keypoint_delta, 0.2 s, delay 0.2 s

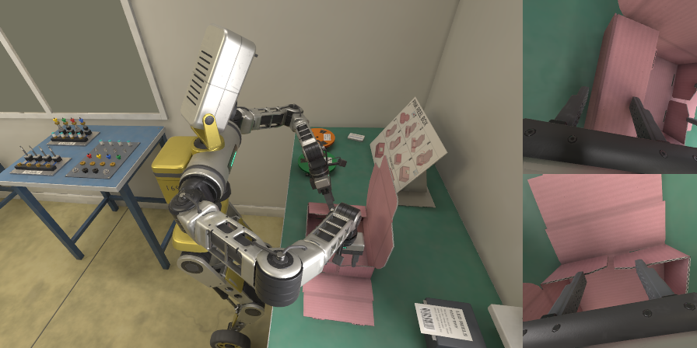R 178 780 484, 1 100 0, -99 1 16, 73. L 197 767 717, 31 88 -36, -16 -32 -93, 62. Base. Camera 858, -5 64 76, 100 8 0

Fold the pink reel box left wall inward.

R502511498502502499493500500 L477541471544512552540475530 B500500500
